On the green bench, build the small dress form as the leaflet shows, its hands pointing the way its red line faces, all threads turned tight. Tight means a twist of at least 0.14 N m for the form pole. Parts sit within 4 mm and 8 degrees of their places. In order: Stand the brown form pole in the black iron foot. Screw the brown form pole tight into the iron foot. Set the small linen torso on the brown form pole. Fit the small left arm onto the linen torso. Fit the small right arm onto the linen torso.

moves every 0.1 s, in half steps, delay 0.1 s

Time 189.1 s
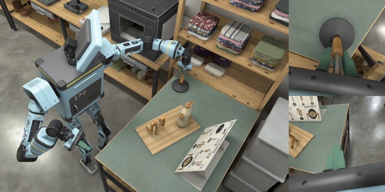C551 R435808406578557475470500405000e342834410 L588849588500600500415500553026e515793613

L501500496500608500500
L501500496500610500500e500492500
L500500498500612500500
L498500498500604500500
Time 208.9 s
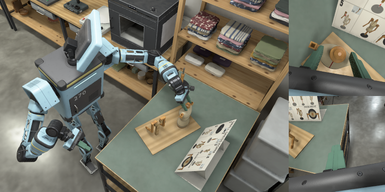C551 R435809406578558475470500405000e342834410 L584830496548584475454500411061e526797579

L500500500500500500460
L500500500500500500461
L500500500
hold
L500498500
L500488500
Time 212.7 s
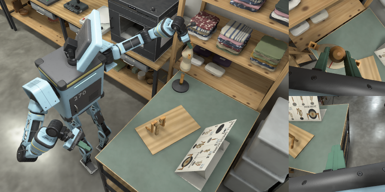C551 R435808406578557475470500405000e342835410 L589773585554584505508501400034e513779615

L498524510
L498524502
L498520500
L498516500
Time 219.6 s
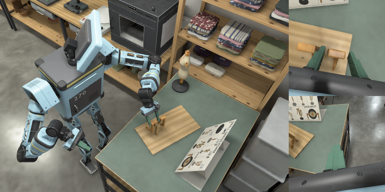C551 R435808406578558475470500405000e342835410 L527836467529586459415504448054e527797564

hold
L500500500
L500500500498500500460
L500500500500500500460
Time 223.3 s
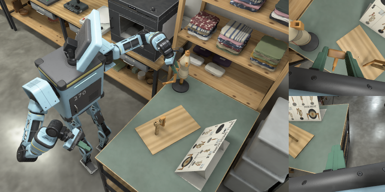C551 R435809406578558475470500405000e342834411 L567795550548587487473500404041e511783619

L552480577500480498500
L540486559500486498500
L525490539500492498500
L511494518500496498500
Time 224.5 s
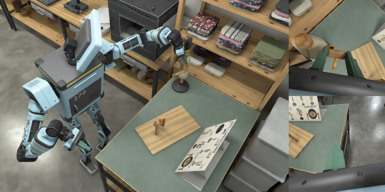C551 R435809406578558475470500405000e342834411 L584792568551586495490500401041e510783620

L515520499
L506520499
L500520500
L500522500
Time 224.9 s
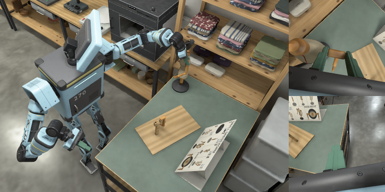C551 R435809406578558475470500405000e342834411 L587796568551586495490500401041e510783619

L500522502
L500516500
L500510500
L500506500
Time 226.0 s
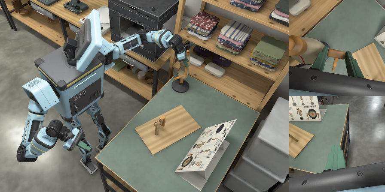C551 R435809406578558475470500405000e342834411 L587800568551586494489500401041e509784621

L502508502500498502500
hold
hold
L502508502500500502513
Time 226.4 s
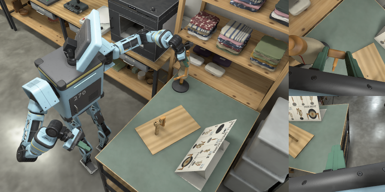C551 R435809406578558475470500405000e342834411 L586800567551586495490500401041e509784621

hold
hold
hold
L498498502
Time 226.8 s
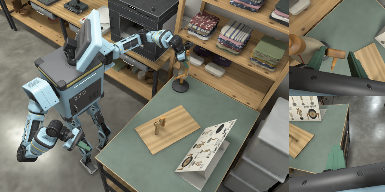C551 R435809406578558475470500405000e342835411 L587801568551586495490500401053e509784621

L492490500
L480482486498504500500
L466480465498510500500
L456492441500518500500
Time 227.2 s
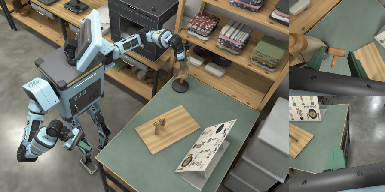C551 R436808406578558475470500405000e342834411 L584799567550586494489499401054e509784622

L450508419500526502500
L451522405500530502500
L452528401498530502500
L450530399498532502500
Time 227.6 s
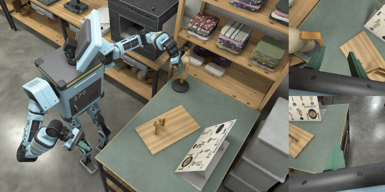C551 R435808406578558475470500405000e342834411 L574800551548586485471499404054e511784619

L448530398498532502500
L450530401500530502500
L448530400500532502500e526508458
L450530401498532502500e525506456
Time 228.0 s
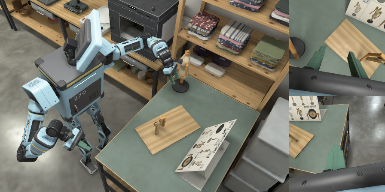C551 R435808406578558475470500405000e342834411 L562807529542587473450498413054e516787612

L450528401498530502500
L448530400498530500500
L447532402498532500500
L449530405500530502500
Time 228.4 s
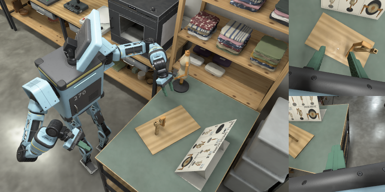C551 R435808406578558475470500405000e342834411 L550813507534586463431497428054e521789600

L453526407500528502500
L459522425498524502500
L471516448498518500500
L483510470498510500500
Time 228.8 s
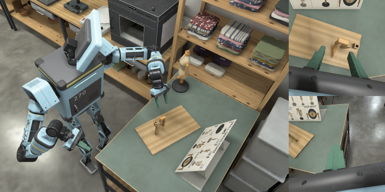C551 R435809406578558475470500405000e342834411 L539819488525587457417496444054e525793586

L494504489
hold
L500500500
hold
L501506496
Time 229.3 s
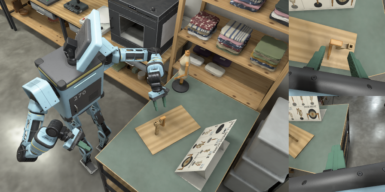C551 R435808406578557475470500405000e342834411 L537820484523586455415495448054e526794583

L506518491
L511534484e502508490
L515550474e501514486
L517554473
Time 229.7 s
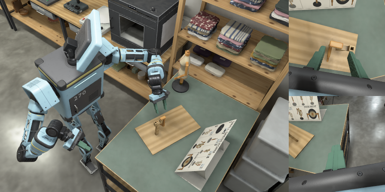C551 R435809406578558475470500405000e342835411 L539826481523586455415495448054e526795581

L515548476
L510538481
L506522489
L503510494
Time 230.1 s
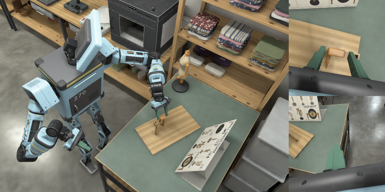C551 R435809406578558475470500405000e342834411 L541835476523586455415495448054e526800577

hold
hold
hold
L500500500498500500460
L500500500498500500460
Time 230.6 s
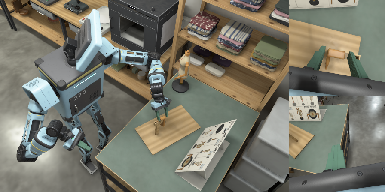C551 R435809406578558475470500405000e342834411 L541836476523586455415495448054e526800577

L500500500500500500460
L500500500500500500460
L500500500500500500490
L500500500500500500490
L500496500500500500490
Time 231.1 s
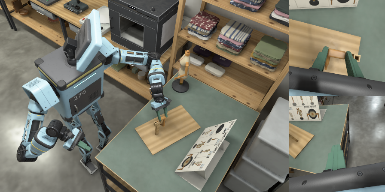C551 R435809406578558475470500405000e342834411 L541836476523586454415495448041e525800577

L500488500
L500476500
L500466500
L500466500
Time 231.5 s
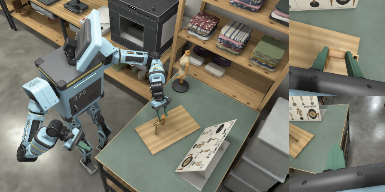C551 R435809406578558475470500405000e342834411 L542832476523586454415495448041e526799577

L500474500
L500486500
hold
L500498500
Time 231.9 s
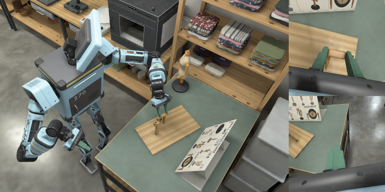C551 R435809406578558475470500405000e342834411 L541828476523586454415495448041e526797576

L500498500
hold
hold
L505500515500498500500
L512502533500494500500
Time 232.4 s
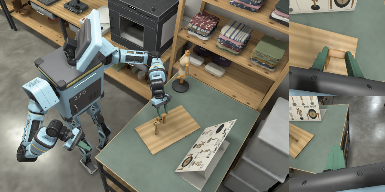C551 R435809406578558475470500405000e342834411 L541827476523586454415495448041e526797576

L521502559500490500500
L527500583502486500500
L530496599502482500500
L527492603502482500500
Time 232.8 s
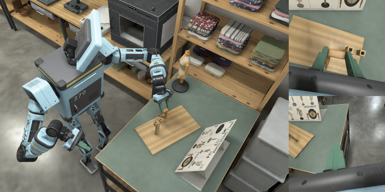C551 R435809406578558475470500405000e342834411 L545828485526586456418495443041e525796587

L523486604500482500500
L518482605500480500500
L514476607502480500500
L509472603502480500500
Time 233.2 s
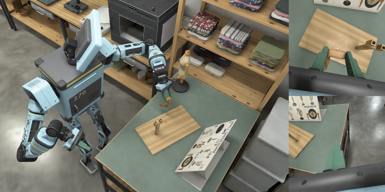C551 R435809406578557475470500405000e342834411 L552825511533586461428496430041e518792606

L505466603502480500500
L500464604502482500500
L497460601502482500500
L497458601500482500500
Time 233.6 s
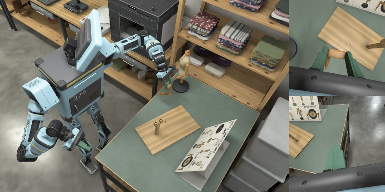C551 R435809406578557475470500405000e342834411 L554818534538586467439497421041e508786623

L497456599500482500500e436482557
L500458598502482500500e443486544
L507458601502480500500e441486542
L515460601502480500500e447488535
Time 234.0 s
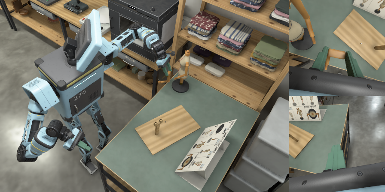C551 R435809406578558475470500405000e342835411 L554808556543586473451497413041e494781636

L522462598502480500500e459494525
L530464597500480498500e468494516
L541466595500480498500e480496510
L549470593502478500500
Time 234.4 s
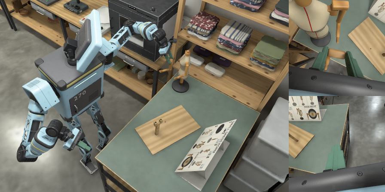C551 R435808406578557475470500405000e342834410 L559800578546586480465498407041e484779642

L558474589502478500500
L566474582502480498500
L569478574502482498500
L567484566502482498500
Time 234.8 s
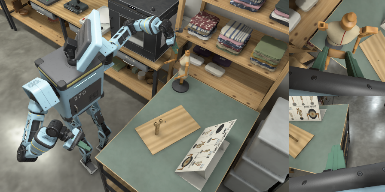C551 R435809406578558475470500405000e342835410 L571793597549587488479498402041e486778641

L552490547502486498500
L535494529502492498500
L518496514500496498500
hold
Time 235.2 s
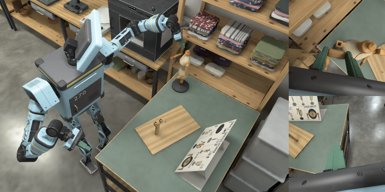C551 R436809406578558475470500405000e342835410 L583791608550587494489499401041e492778637

hold
L506500499
L516502499
L525508497
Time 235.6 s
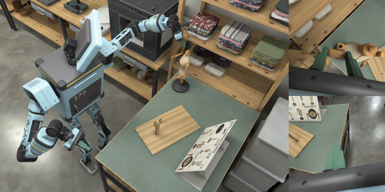C551 R435808406578557475470500405000e342834410 L584791608550586494490499401041e493778637

L531512496502498498500
L525514497
L515516499
L506518501
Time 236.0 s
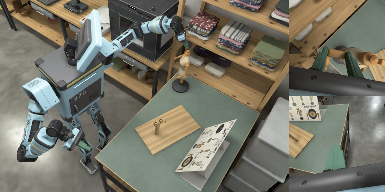C551 R436809406578558475470500405000e342835410 L590793607550586495491500400041e497780633

L502520500
L500522500
L500522500
L500518500
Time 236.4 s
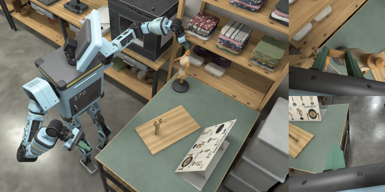C551 R435808406578557475470500405000e342835410 L591797607551586495491500400041e496779634

L500510500
hold
L500502500
hold
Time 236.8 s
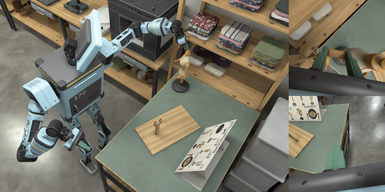C551 R435809406578558475470500405000e342835410 L591800607551586495491500400041e495779635

hold
L500504502
L500506500
hold
hold
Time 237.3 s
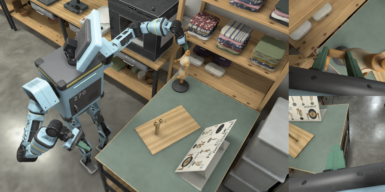C551 R435808406578557475470500405000e342834411 L591800607551586495491499400041e494779635

hold
L502506500500500502513
hold
hold
hold
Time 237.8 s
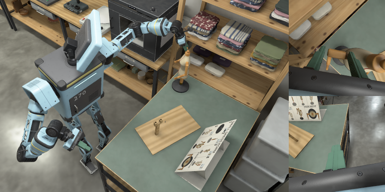C551 R435809406578558475470500405000e342835410 L591801607550586495491499400054e495779635

L498496500
L494488501
L484474501e493504505
L473456501e493504505
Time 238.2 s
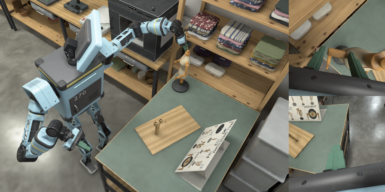C551 R436809406578558475470500405000e342835410 L590799607550586495491499400054e494779635

L467440502
L461430503
L457426502
L455426502
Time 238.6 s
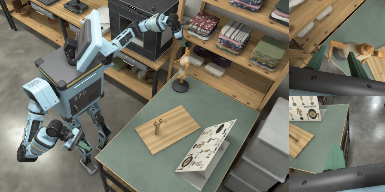C551 R435809406578558475470500405000e342835410 L582785608551586495491499400054e493779636

L463438503
L475456503
L488476500
L496492499
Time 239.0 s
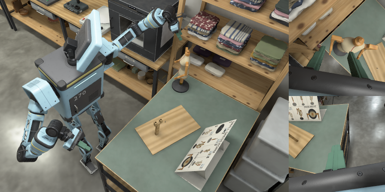C551 R435809406578558475470500405000e342835410 L575773609551586495491499400054e495779635

hold
hold
R500500500500500500540
R500500500500500500540
R500500500500500500540
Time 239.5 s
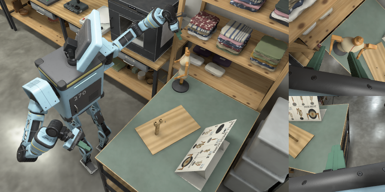C551 R435809406578558475470500405002e342835410 L574773609550586495491499400054e495779635

R500500500500500500540
R500500500500500500540
R500500500500500500540
R500500500500500500540
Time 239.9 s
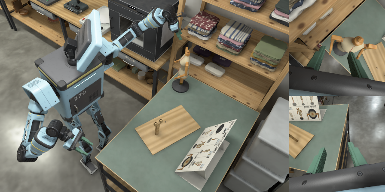C551 R435809406578558475470500405059e342835410 L574773609550586495491499400054e495779635

R500500500500500500536
hold
hold
hold
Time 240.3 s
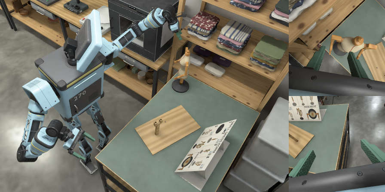C551 R435809406578558475470500405110e342835410 L574773609550586495491499400054e495779635

hold
hold
hold
hold
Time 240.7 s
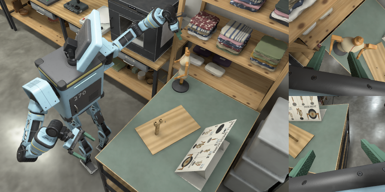C551 R435809406578558475470500405110e342835410 L574773609550586495491499400054e495779635

hold
hold
hold
hold
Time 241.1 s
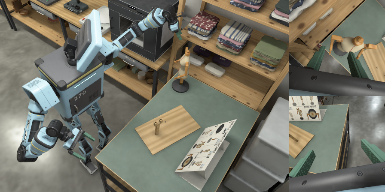C551 R435809406578558475470500405110e342835410 L574773609550586495491499400054e495779635

done
